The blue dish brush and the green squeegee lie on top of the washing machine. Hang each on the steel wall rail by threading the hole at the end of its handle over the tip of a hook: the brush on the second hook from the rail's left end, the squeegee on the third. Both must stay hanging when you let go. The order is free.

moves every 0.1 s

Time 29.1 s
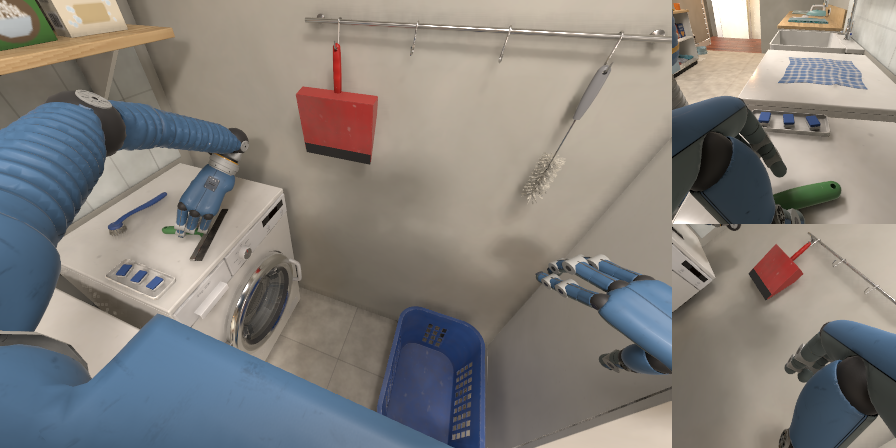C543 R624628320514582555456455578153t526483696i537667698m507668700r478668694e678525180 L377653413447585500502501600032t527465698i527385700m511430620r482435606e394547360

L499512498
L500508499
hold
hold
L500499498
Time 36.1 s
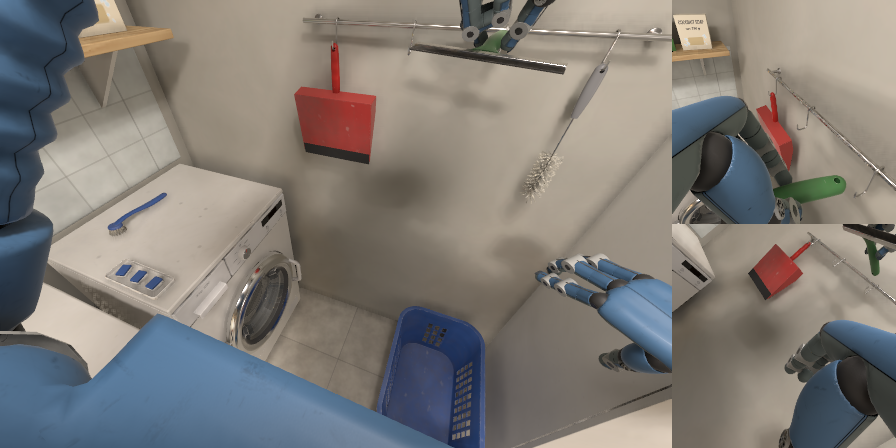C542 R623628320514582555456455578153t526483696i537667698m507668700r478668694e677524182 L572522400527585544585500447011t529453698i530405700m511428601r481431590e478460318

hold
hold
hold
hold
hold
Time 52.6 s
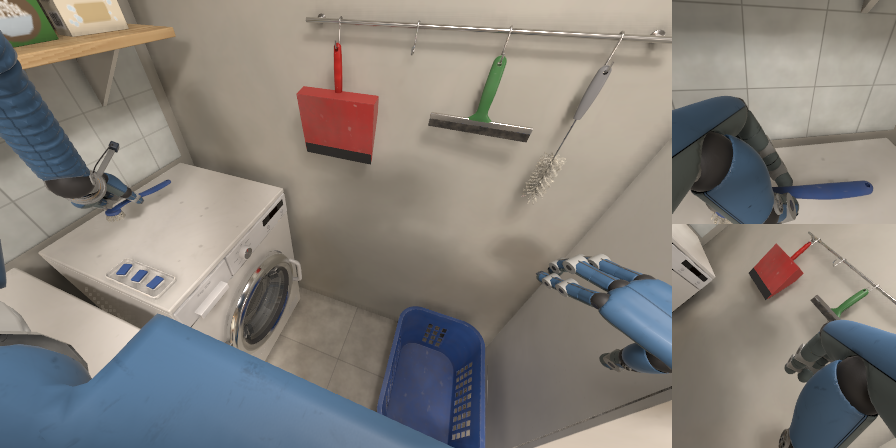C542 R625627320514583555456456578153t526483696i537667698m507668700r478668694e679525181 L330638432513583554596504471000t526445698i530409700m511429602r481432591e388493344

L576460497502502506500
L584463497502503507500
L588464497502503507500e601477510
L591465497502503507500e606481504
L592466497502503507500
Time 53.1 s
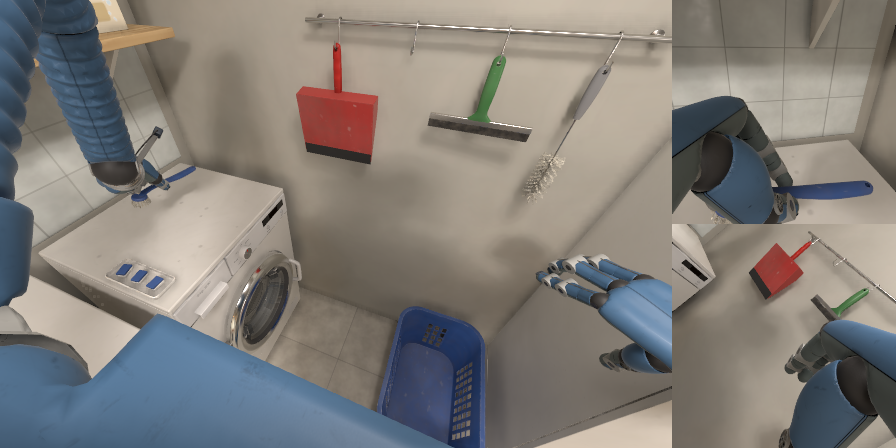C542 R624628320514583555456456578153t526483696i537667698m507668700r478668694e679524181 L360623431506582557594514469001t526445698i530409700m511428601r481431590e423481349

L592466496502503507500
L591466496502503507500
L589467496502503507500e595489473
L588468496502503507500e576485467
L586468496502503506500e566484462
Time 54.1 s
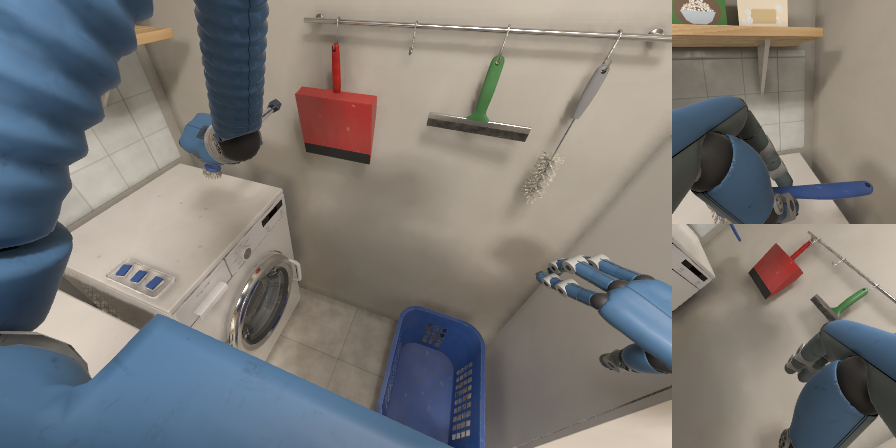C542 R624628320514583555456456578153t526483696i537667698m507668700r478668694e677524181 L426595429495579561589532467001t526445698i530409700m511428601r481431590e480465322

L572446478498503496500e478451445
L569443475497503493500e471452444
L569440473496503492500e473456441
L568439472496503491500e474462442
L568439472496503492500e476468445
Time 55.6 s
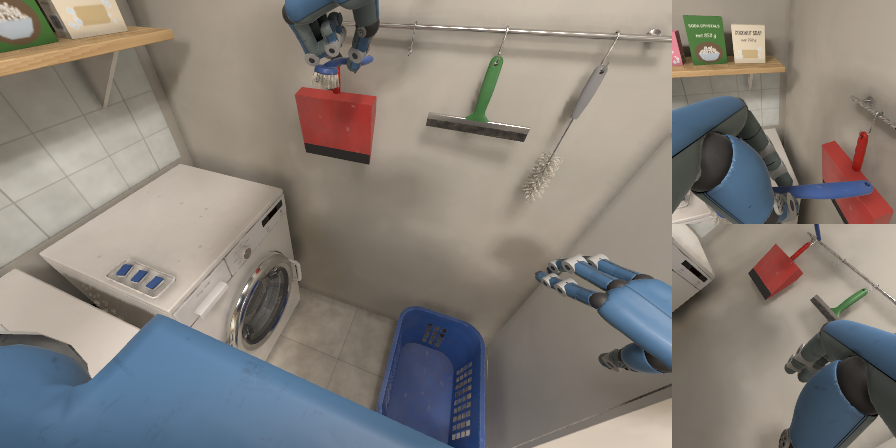C542 R624628321514582555456455578153t526483696i537667698m507668700r478668694e677525182 L506528400516583553592507462001t526445698i530409700m511428601r481431590e452435281

L544462494497502494500e480512552
L534470500498502494500e487513548
L525479504e492513542
L516487506e495512535
L508493507e498511527
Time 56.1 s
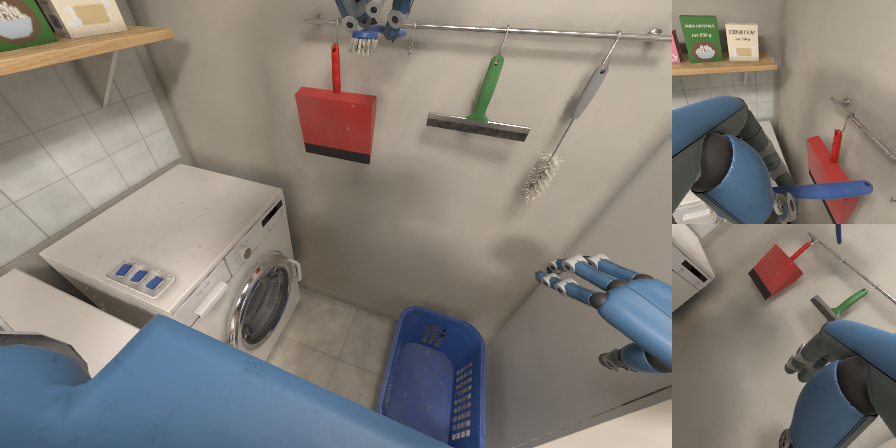C542 R624628320514582555456455578153t526483696i537667698m507668700r478668694e677525182 L521517399520584551592502461001t526445698i530409700m511428601r481431590e446439296

L503497505e500508519
hold
hold
hold
hold
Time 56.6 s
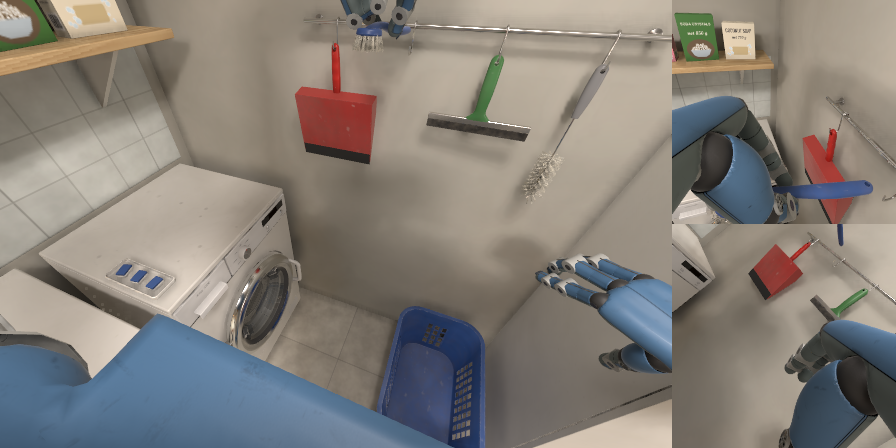C542 R624627320514582555456455578153t526483696i537667698m507668700r478668694e677525182 L522516400521583551592500461001t526445698i530409700m511428601r481431590e445440300

hold
hold
L496499500
hold
hold
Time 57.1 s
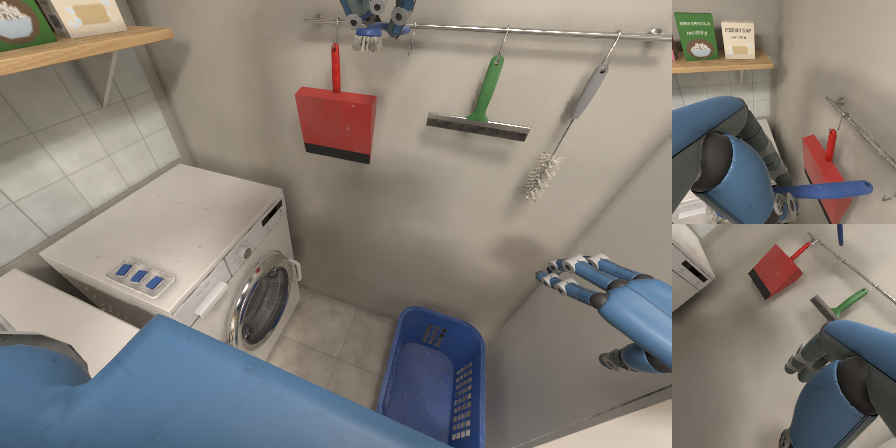C542 R624628320514582555456455578153t526483696i537667698m507668700r478668694e677524182 L522516400522583551592500460001t526445698i530409700m511428601r481431590e444440300

hold
hold
L498499500
L500500501
L502501503500499500500
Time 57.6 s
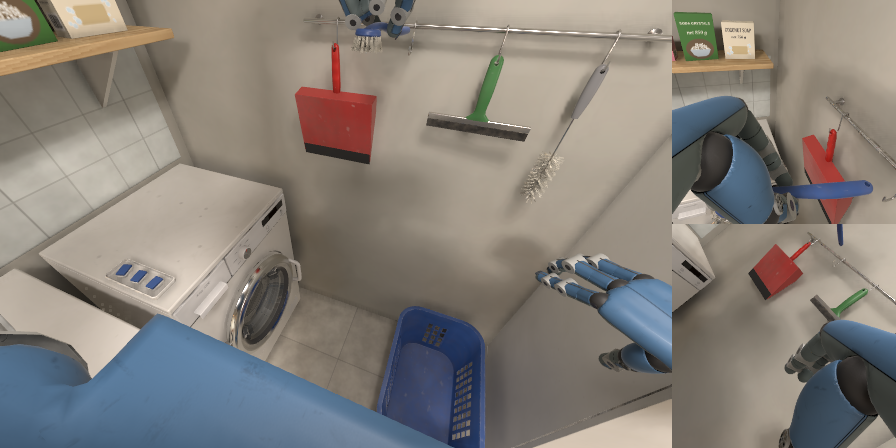C542 R624628320514582555456455578153t526483696i537667698m507668700r478668694e677524182 L522517401522583551592500460001t526445698i530409700m511428601r481431590e444440300

L506502507500498500500
L509504511500497500500
L513506514500497500500
L515508516500496500500
L515508517501496499500
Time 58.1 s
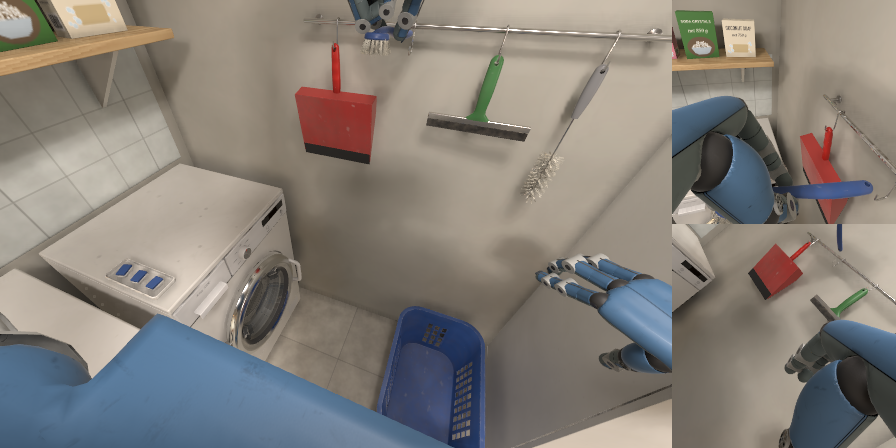C542 R624628320514582555456455578153t526483696i537667698m507668700r478668694e677524182 L526519405519584551593500464001t526445698i530409700m511428601r481431590e451443304

L514508516501496499500
L511508513
L507508509
L504506505
L501504502501500500500
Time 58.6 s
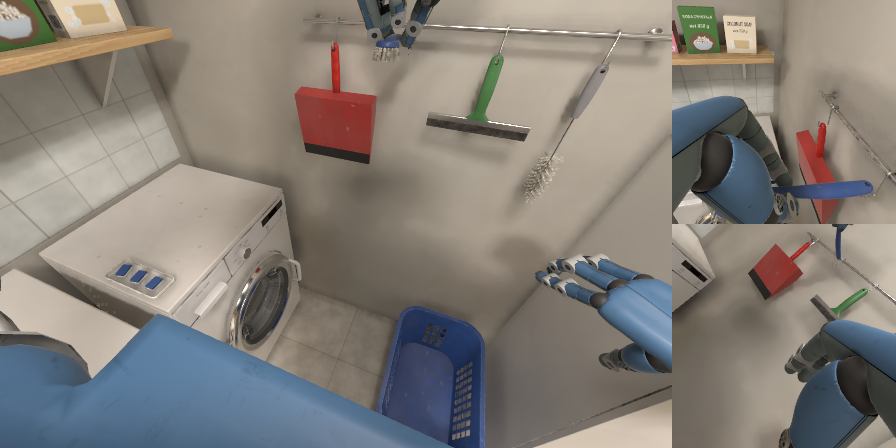C542 R623628320514582555456455578153t526483696i537667698m507668700r478668694e677524181 L530522410518583552595500467001t526445698i530409700m511428601r481431590e458446308

L499501500
L498500499
hold
hold
Lt505484496
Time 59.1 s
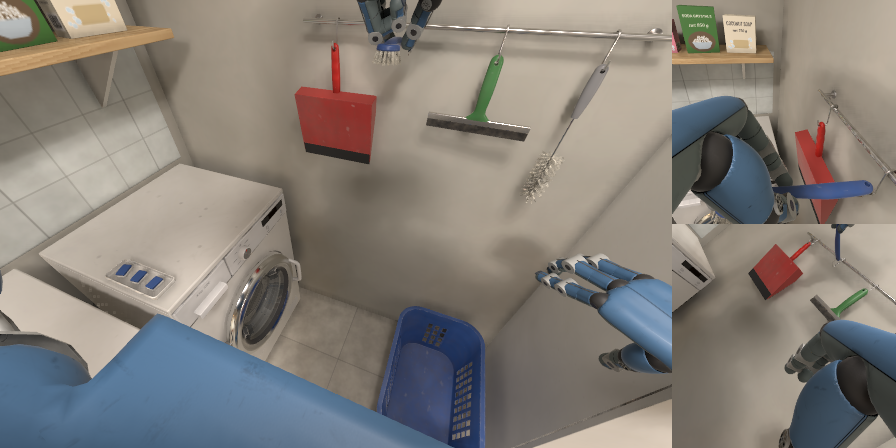C542 R623628320514582555456455578153t526483696i537667698m507668700r478668694e677524182 L531523411518583553595501467001t526445698i530409700m511428601r481431590e459447308

hold
hold
L498500499
L498503499
L498505499
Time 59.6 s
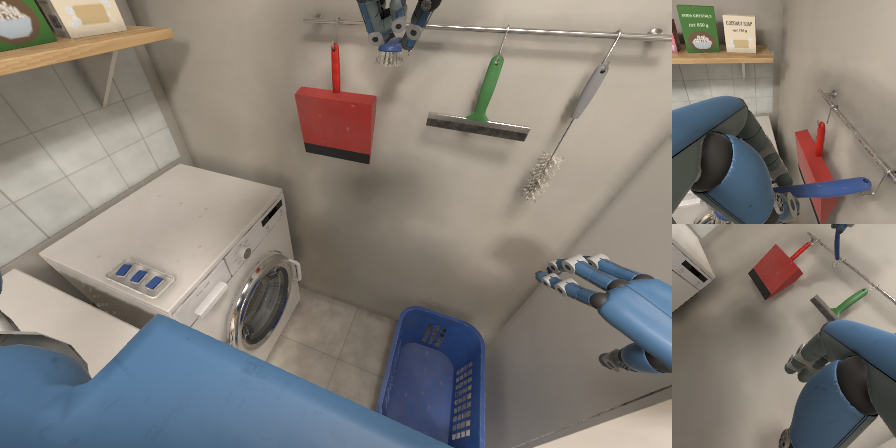C542 R623628320514582555456455578153t526483696i537667698m507668700r478668694e677524182 L531524411518583553595501467001t527445698i530409700m511428601r481431590e459447308

L498507499
L498507499
L498507499
L498506499
L498506499500500499500
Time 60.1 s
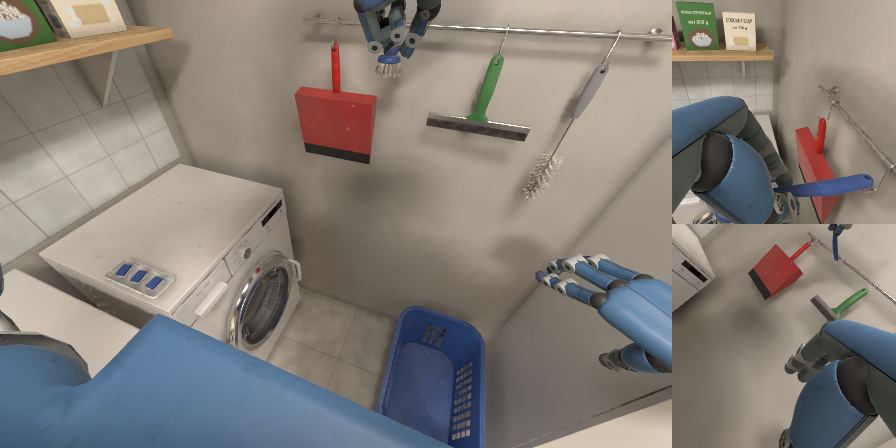C542 R623628320514582555456455578153t526483696i537667698m507668700r478668694e677524182 L531527411518583553595501467001t527445698i530409700m511428601r481431590e460447309

L497510497504500498500
L496516496508500496500
L496523495514500494500
L496529495518500492500e516497485
L497534495520500491500
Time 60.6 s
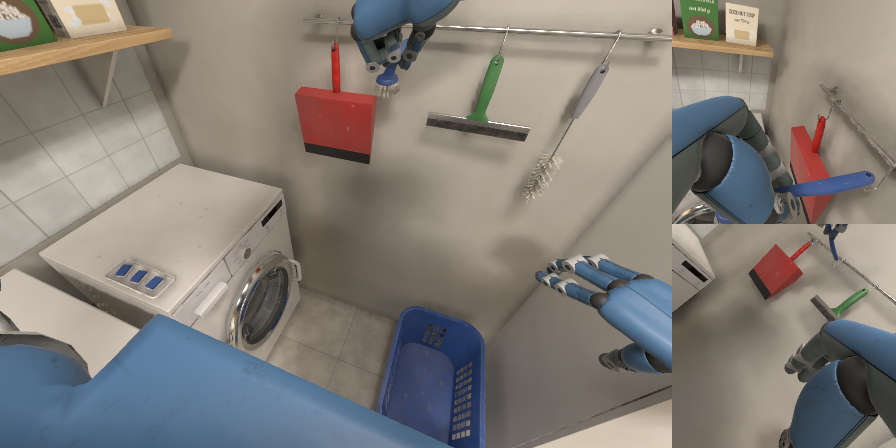C542 R623628320514582555456455578153t526483696i537667698m507668700r478668694e677524181 L531533411522574563595499467001t527445698i530409700m511428601r481431590e460445306

L498538497522500490500
L499539500522499490500t502484495
L499540504522499490500e545519505
L501541507522499491500e541529525
L502540510522500490500e537539541
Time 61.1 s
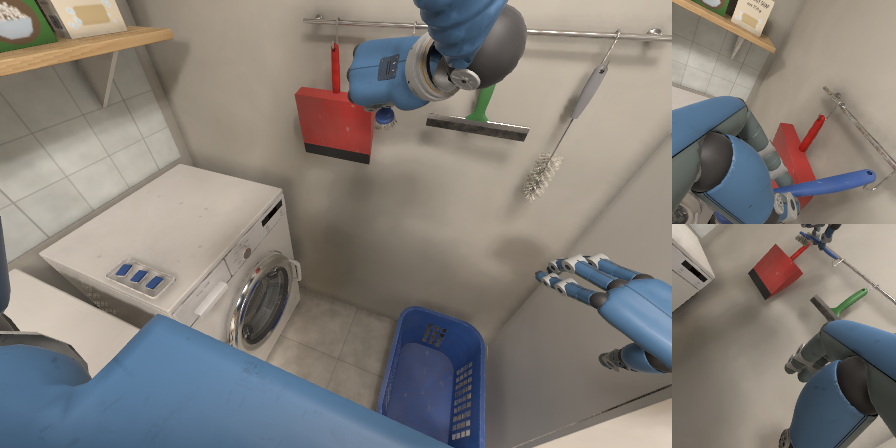C542 R623628321514582555456455578153t526483696i537667698m507668700r478668694e677524182 L531547413530548583594498467001t527445698i530409700m511428601r481431590e474449303

L504540513522500490500e541547544
L506539516522500490500e542554546
L509537518522500490500e537561551
L510535520522500490500e530569557
L510534524522501490500e526574556
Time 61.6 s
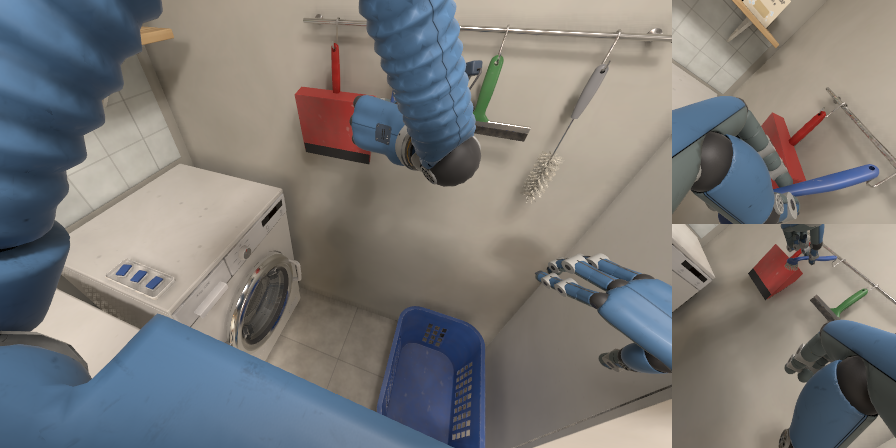C542 R623628320514582555456455578153t526483696i537667698m507668700r478668694e677524182 L534561420534516593594496467001t527445698i530409700m511428601r481431590e488468321

L510532528521501490500e521577554
L511529530520501491500e521576544
L512525531519500492500
L512520530517500493500
L511515528515500494500
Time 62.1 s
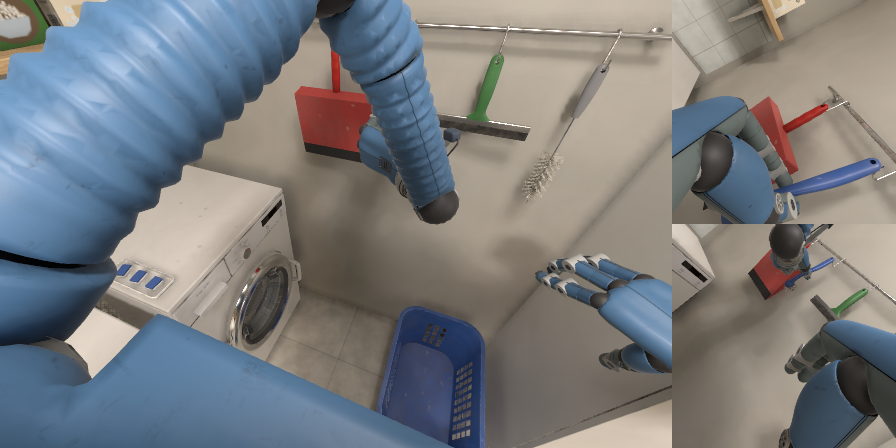C542 R623627320514582555456455578153t526483696i537667698m507668700r478668694e677524181 L539571432534486593594495465001t527445698i530409700m511428601r481431590e496496337

L509510524512501495500
L506507520508501496500
L503503513
hold
L499498502500500500500
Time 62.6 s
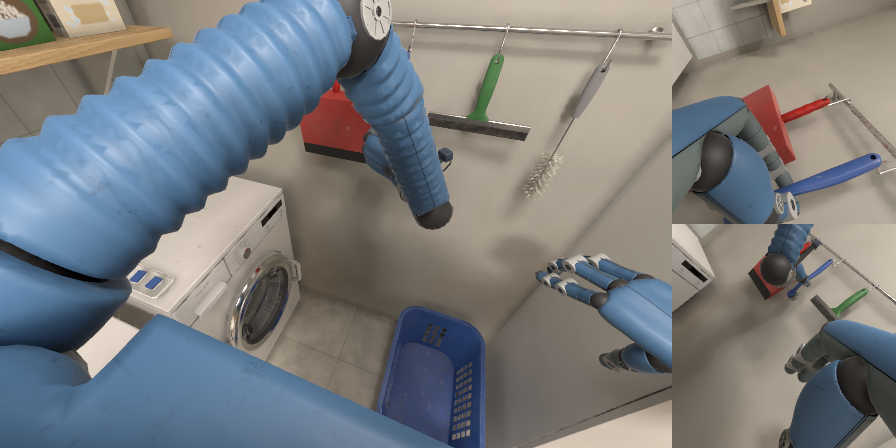C543 R623627320514582555456455578153t526483696i537667698m507668700r478668694e677524181 L542574439533473590593494464001t527445698i530409700m511428601r481431590e500509340

L498497500
hold
hold
hold
hold
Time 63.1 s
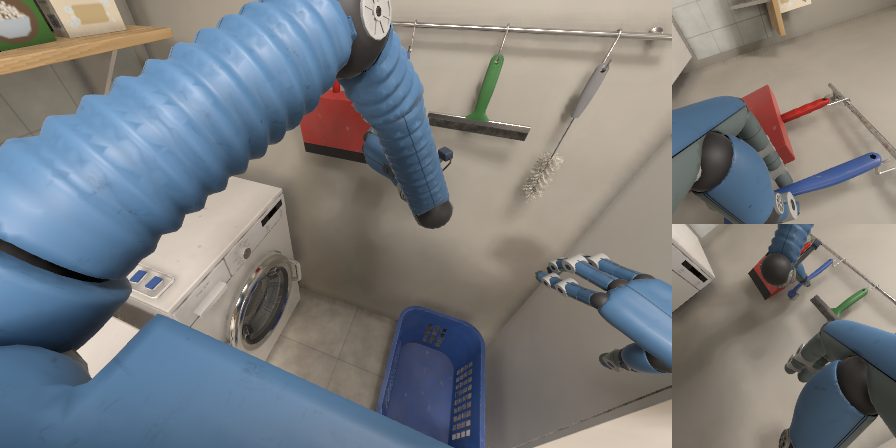C542 R623627320514582555456455578153t526483696i537667698m507668700r478668694e677524181 L542573439533473590593494464001t527445698i530409700m511428601r481431590e500509340

L497498498
L497498495
L495497491499500501500
L493496486497500501500
L490494480494500503500t501484495i503517494
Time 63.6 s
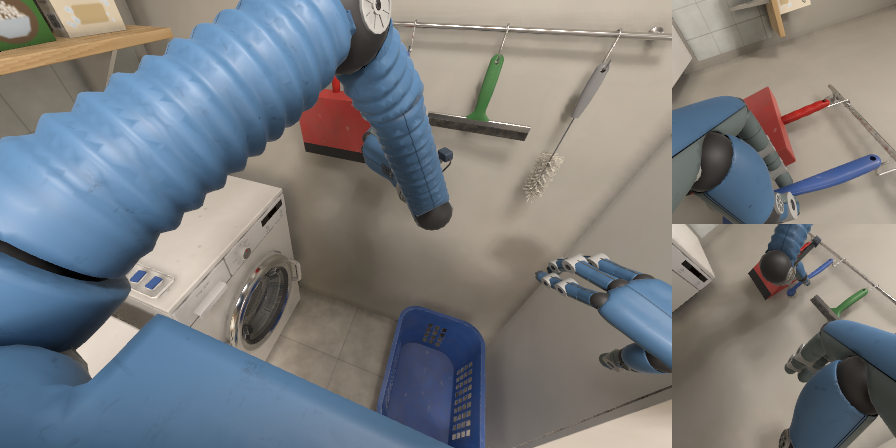C542 R623627320514582555456455578153t526483696i537667698m507668700r478668694e677524181 L541573437533474591593494464001t527445698i530409700m511428601r481431590e500507339

L487492475491500504500
L486487472487501506500
L485484471483501508500
L484480471480500509500
L485478472479500510500
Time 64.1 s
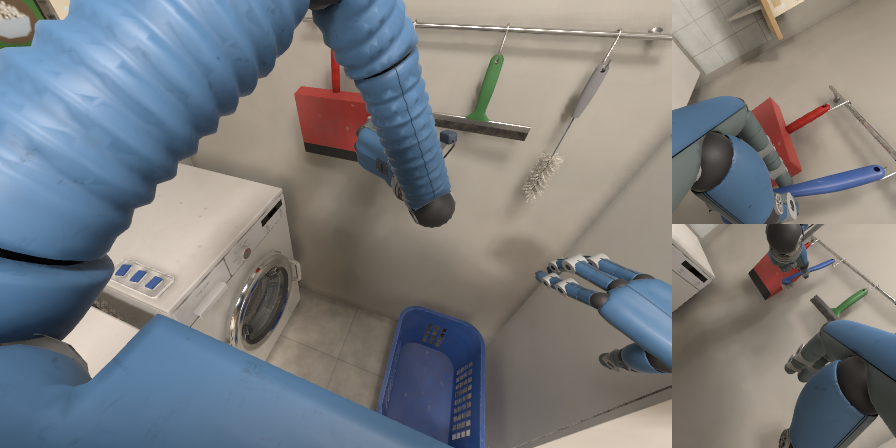C542 R623627320514582555456455578153t526483696i537667698m507668700r478668694e677524181 L537570427536494593593495464001t526445698i530409700m511428601r481431590e492489336

L486476473479500510500
L487475475479501510500
L488473476478501510500
L488471478478501511500
L489469479478501511500
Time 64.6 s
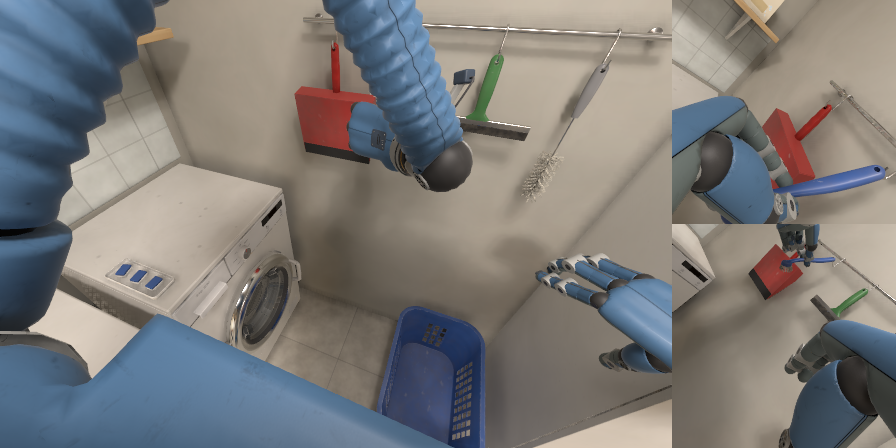C542 R623627320514582555456455578153t526483696i537667698m507668700r478668694e677524181 L532563417535526590593497465001t526445698i530409700m511428601r481431590e476468329

L489467480478501511500
L490466481478501510500
L491465483478501510500
L491464485478501510500
L492463486478501510500
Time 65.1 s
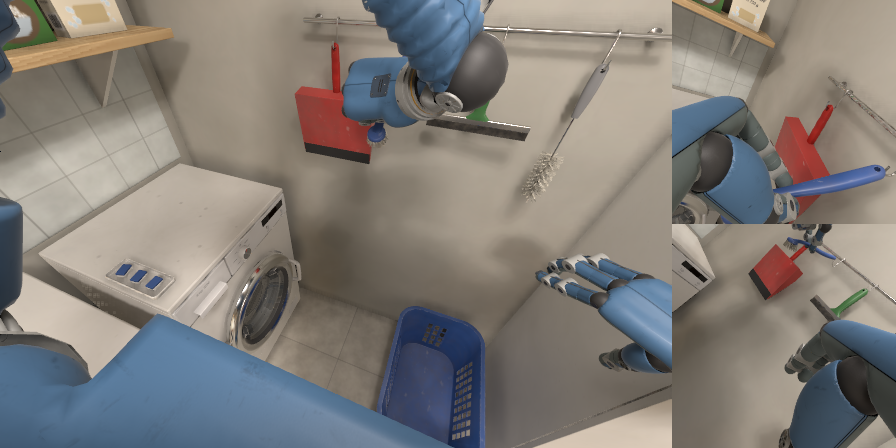C542 R623627320514582555456455578153t526483696i537667698m507668700r478668694e677524182 L529552410529557577593500464001t526445698i530409700m511428601r481431590e458455322

L493462488478502510500
L494461490478502510500
L494460492478502510500
L495460493478501509500
L496460495479501509500
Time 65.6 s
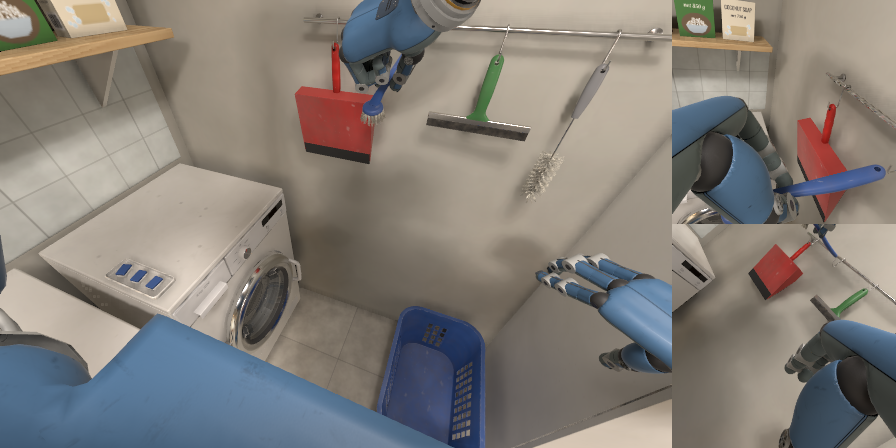C542 R624627320514582555456455578153t526483696i537667698m507668700r478668694e677524182 L526539405521581555593502463001t526445698i530409700m511428601r481431590e448451320

L497461497479501509500
L497465498481502509500
L498469499484502508500
L498477499488501506500
L498483500492501504500
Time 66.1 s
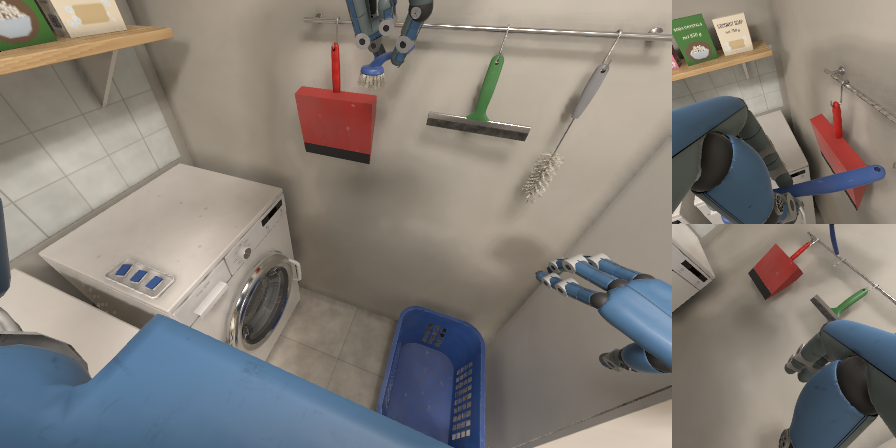C542 R624627320514582555456455578153t526483696i537667698m507668700r478668694e677524181 L525527403511594532592502461001t526445698i530409700m511428601r481431590e450453321

L498490499
hold
hold
hold
Lt503484496
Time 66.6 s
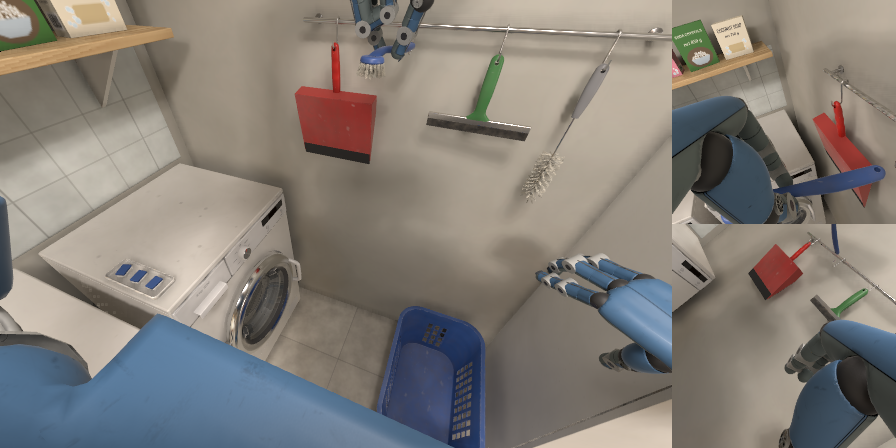C542 R623627320514582555456455578153t526483696i537667698m507668700r478668694e677524181 L525525402510595528592502460001t526445698i530409700m511428601r481431590e451453322

hold
hold
L498497501
L499495503
L500493507
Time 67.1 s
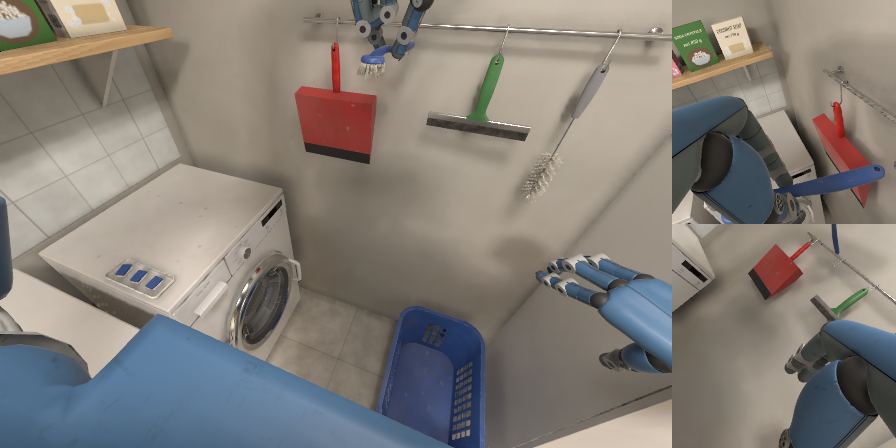C542 R624627320514582555456455578153t526483696i537667698m507668700r478668694e677524181 L525525403510595529592502460001t526446698i530409700m511428601r481431590e451453322

L501491511
L502491516
L502493519
L502496519
L502499517
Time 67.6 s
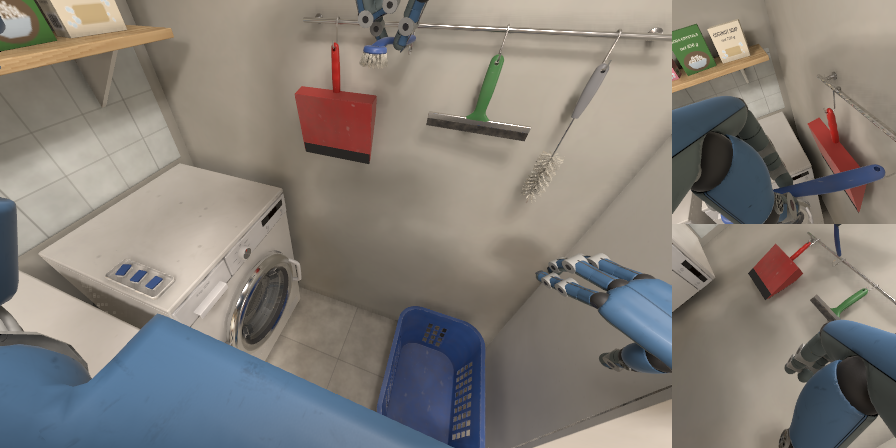C542 R624627320514582555456455578153t526483696i537667698m507668700r478668694e677524181 L526522409509596528592502460001t526446698i530409700m511428601r481431590e454456324

L501502512
L500503508
L499503503
L498502501
hold
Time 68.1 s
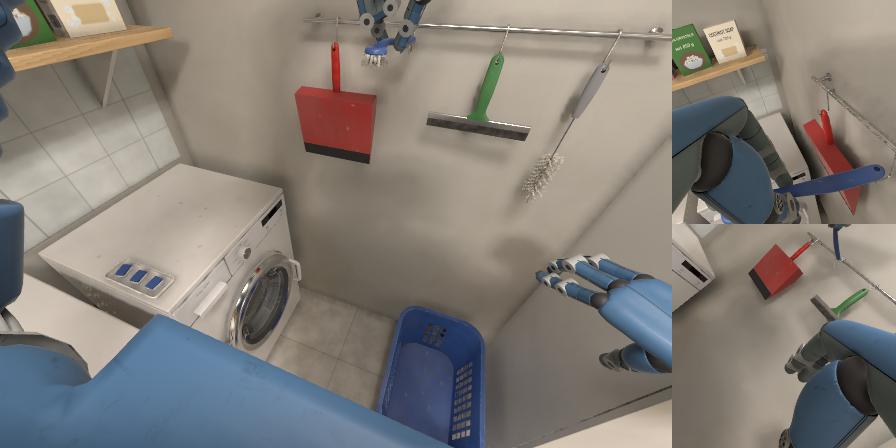C542 R623627320514582555456455578153t526483696i537667698m507668700r478668694e677524181 L527524412510595528592502460001t526446698i530409700m511428601r481431590e456457325

hold
hold
L498499499
Lt504484495i502516494
L498499499
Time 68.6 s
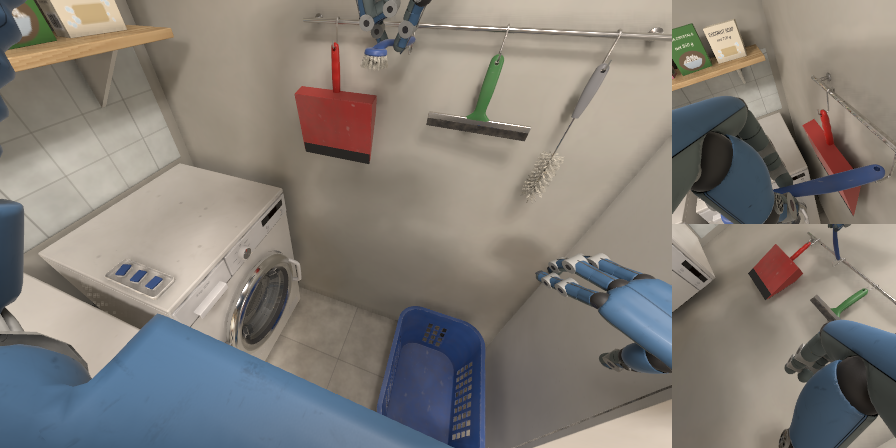C542 R623627320514582555456455578153t526483696i537667698m507668700r478668694e677524181 L527524413510595529592502460001t526446698i530410700m511428601r481431590e456457325

hold
L498499499
L498500498
L498501498
L498502498
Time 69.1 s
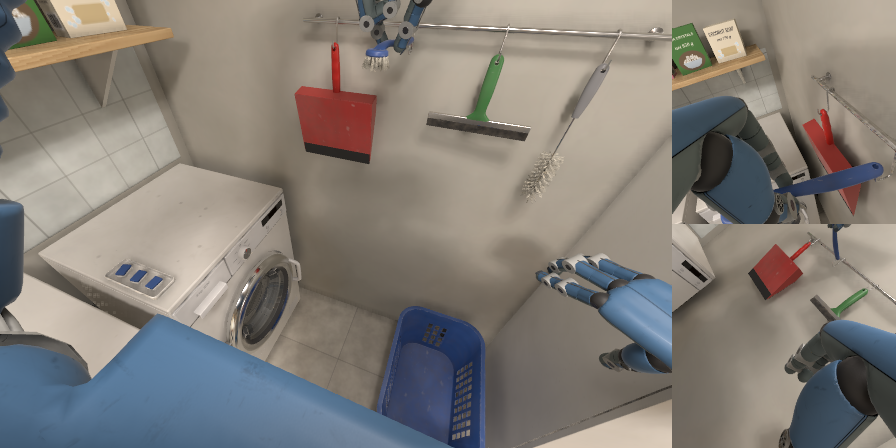C542 R623627320514582555456455578153t526483696i537667698m507668700r478668694e677524181 L527525412510595529592502460001t527446698i530410700m511428601r481431590e456457326

L498503499
L498504499
L498505499
L498506499
L498506499
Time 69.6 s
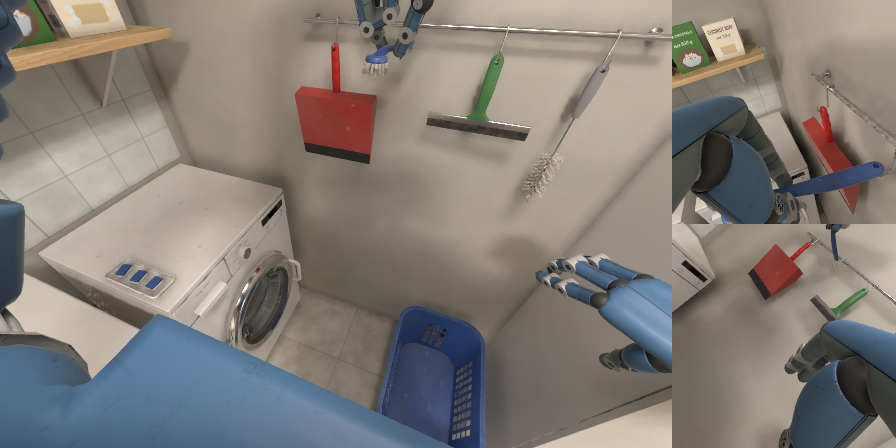C542 R623627320514582555456455578153t526483696i537667698m507668700r478668694e677524181 L527527412510595529592502460001t527446698i530410700m511428601r481431590e455458326

L498506499
L498505499
L498504499
hold
hold
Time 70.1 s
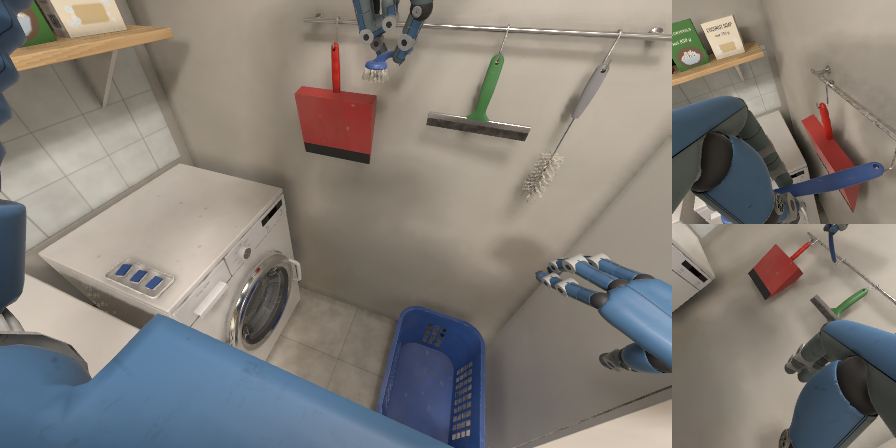C542 R623627320514582555456455578153t526483696i537667698m507668700r478668694e677524181 L527529412510595529592503460001t527446698i530410700m511428601r481431590e455458327

L498499499
hold
hold
L498504498503499498500
L499510496506499497500
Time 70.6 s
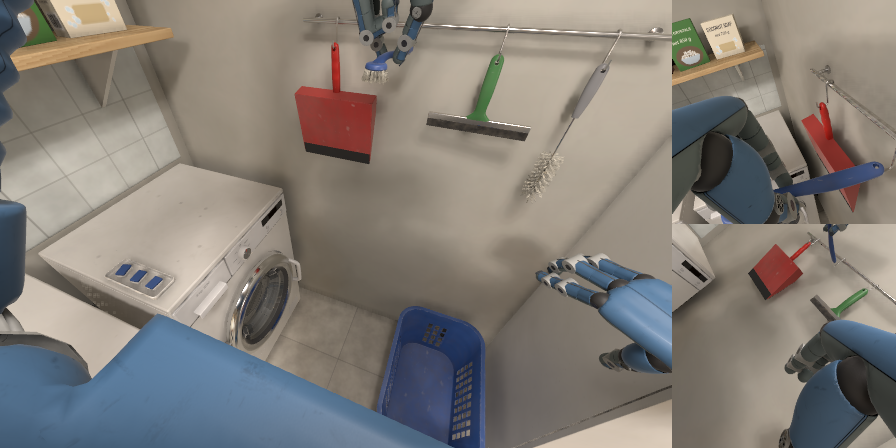C542 R623627320514582555456455578153t526483696i537667698m507668700r478668694e677524181 L528530412510595529592502460001t527446698i530410700m511428601r481431590e455458327

L498516495509500495500
L498519495511500494500
L497522496513500493500
L498524497514500493500
L498526499516500492500e501497497
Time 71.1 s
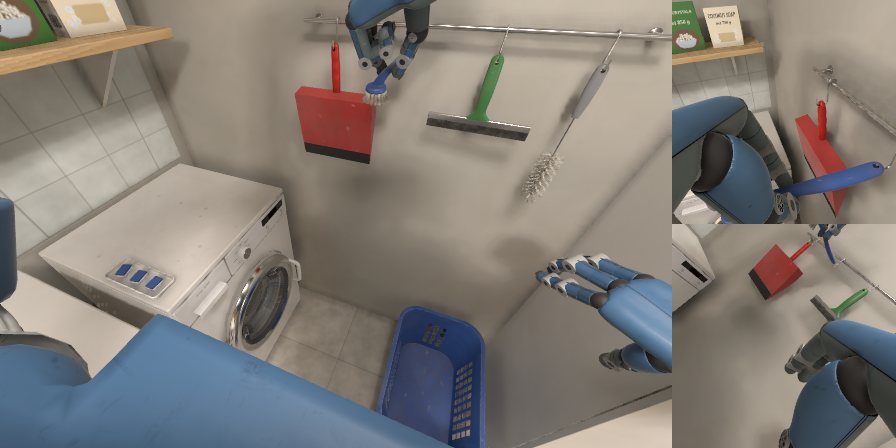C542 R623627320514582555456455578153t526483696i537667698m507668700r478668694e677524181 L528537412517588544592502461001t527446698i530410700m511428601r481431590e450456325

L499529501517500492500
L500532503518500491500
L501533504519500490500
L502534506519500490500
L503533509519500490500
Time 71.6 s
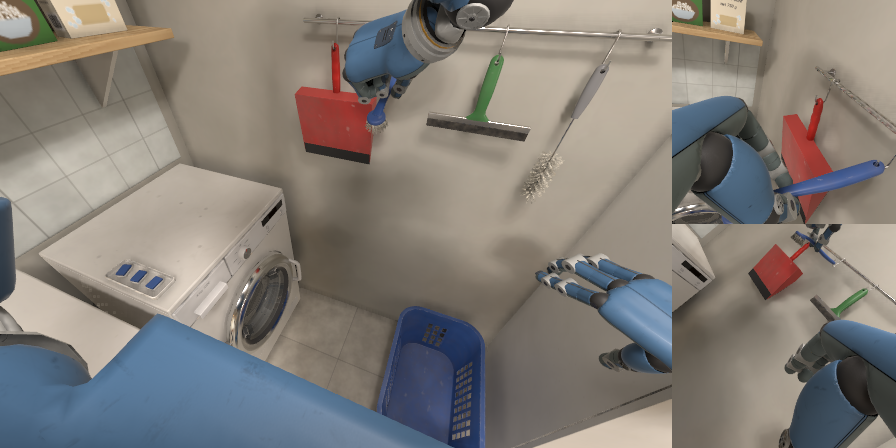C542 R624627320514582555456455578153t526483696i537667698m507668700r478668694e677524181 L529549415527571565592501461001t527446698i530410700m511428601r481431590e453455324

L504533511519500490500
L505532513519499490500
L506531515518499491500
L507529517518499491500
L508527519518500491500
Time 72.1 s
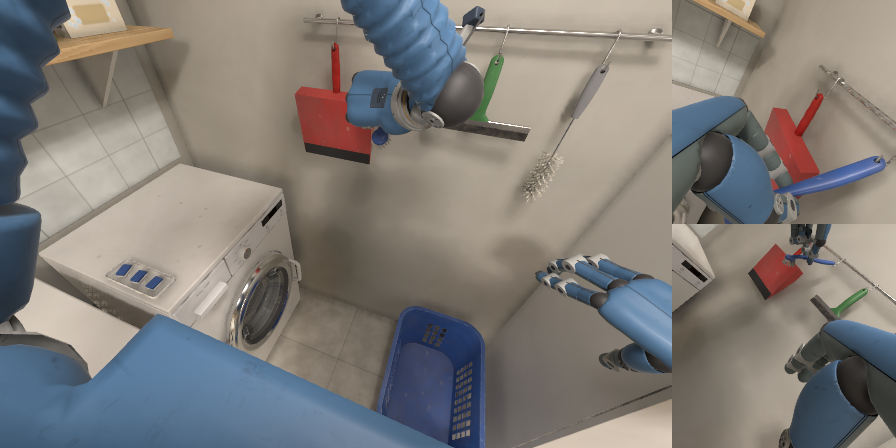C542 R624627320514582555456455578153t526483696i537667698m507668700r478668694e677524182 L532561422534547581592500461001t527446698i530410700m511428601r481431590e466462328

L508525520518500491500
L509523522517500491500
L510521523516499492500
L511518524515499492500
L510516523515499493500
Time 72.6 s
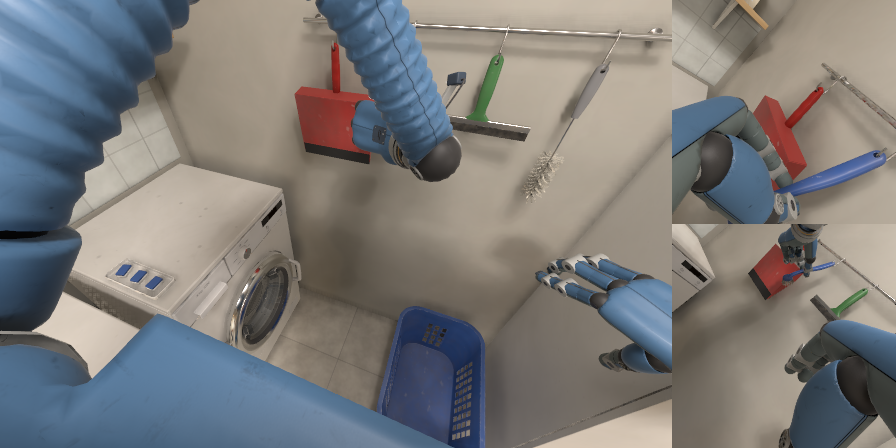C542 R623627320514582555456455578153t526483696i537667698m507668700r478668694e677524181 L537569432538523590592498461001t527446698i530410700m511428601r481431590e480477334

L509512521514500493500
L508510519512500494500
L506506515509500495500
L504504511506500497500
hold
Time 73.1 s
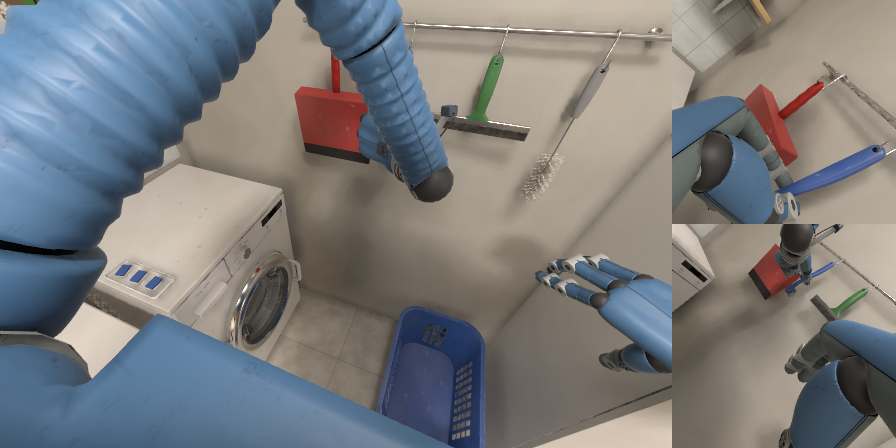C542 R623627320514582555456455578153t526483696i537667698m507668700r478668694e677524181 L541572439539505592592497461001t528446698i530410700m511428601r481431590e488489338

Lt501483495i502515495
hold
hold
L498499501t501492498i501508498
Lt501500500i500501500
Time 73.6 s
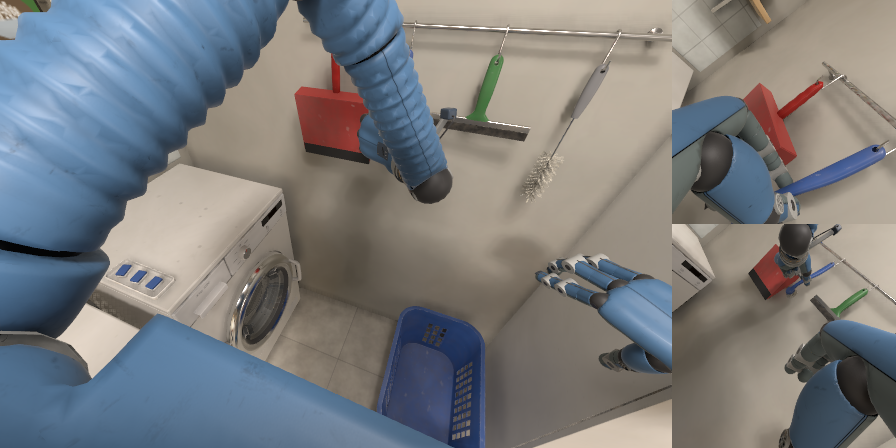C542 R623627320514582555456455578153t526483696i537667698m507668700r478668694e677524181 L541572440539503592592498461001t527446698i530409700m511428601r481431590e489490339

L499499501t500502500i500499500
L499499501t500503500i500498500
Lt500503499i500496499
Lt500507499i499490499m500500503r500502504
L498498497t499514500i497482500m500505507r500503509
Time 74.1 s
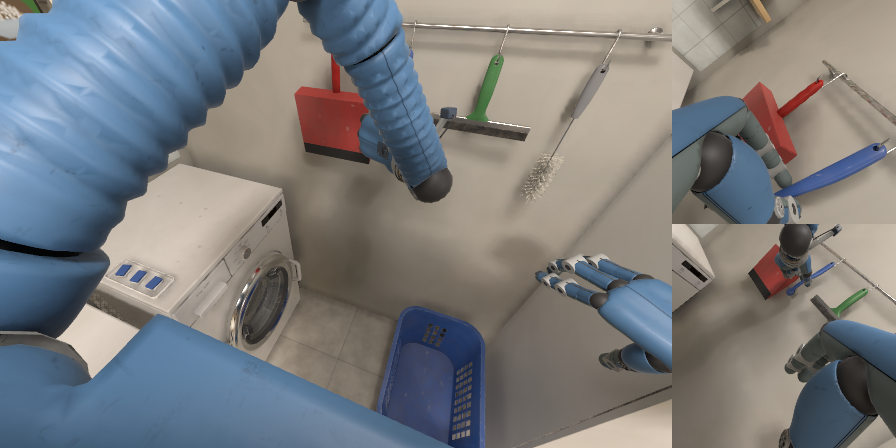C542 R623628320514582555456455578153t526483696i537667698m507668700r478668694e677524181 L541573440539504592592498461009t528451698i530405699m511428602r481432591e489491339

L496498494t499521500i497479500m500500508r500504511
L493498487t499520500i498478500m500503509r500502510
L490498480t500512500m500499511r500501507
L484497472498500500500
L479496467496500501500m500498505r500500502
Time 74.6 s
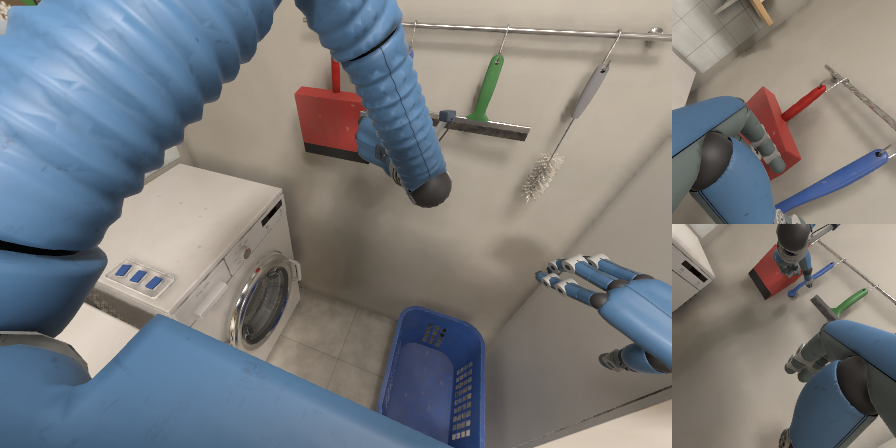C542 R623628320514583555456455578153t526483696i537667698m507668700r478668694e677524181 L539573435539505592592497461045t526474698i527377700m511431617r482435605e488488338

L472492464492499503500r500500501
L466490462488499505500m500500501
L460487462484499506500
L456486463481500508500
L454485465479500509500
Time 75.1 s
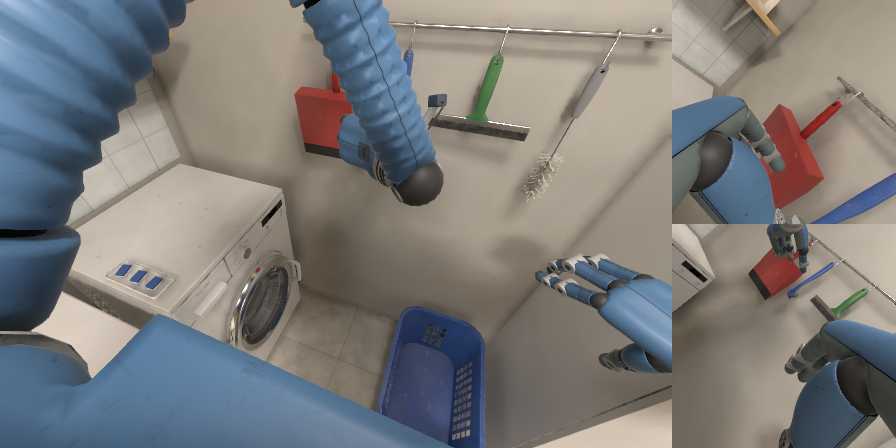C542 R623627320514582555456455578153t526483696i537667698m507668700r478668694e677524181 L526570421538522590592497462045t527474698i527376700m511430619r482435606e475473333

L454485467478500509500
L459486470480500508500
L466488474483500507500
L475491481487500505500
L482494487491499504500
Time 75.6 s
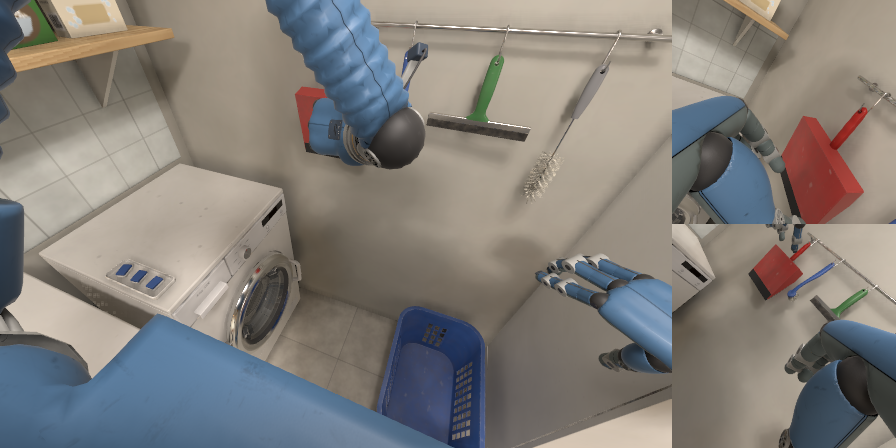C542 R624627320514582555456455578153t526483696i537667698m507668700r478668694e678525182 L512567409535547581592496462045t527474698i527376700m511430619r482435606e454457326

L489496492
L494498496497499501500
hold
hold
hold
